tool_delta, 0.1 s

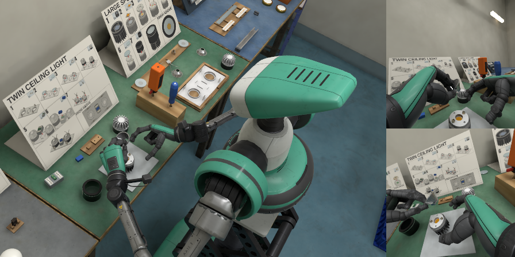R 50 1301 950, -64 57 -52, -63 0 78, 80, tips 15 -1 124, 23 94 125, 7 94 125, -10 40 66, -21 39 60. L -10 1251 913, 19 54 82, 52 66 -55, 0, tips 16 -40 124, 24 -53 125, 6 -54 125, -10 -43 57, -22 -42 52. Base. Camera 1384, 14 77 63, 98 -18 0

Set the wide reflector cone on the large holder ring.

R499500501500500500499t500500500i500500500m500500500r500500500l500500500 L500517495490483526500t501493498i499503499m500503499r500500500l500500499
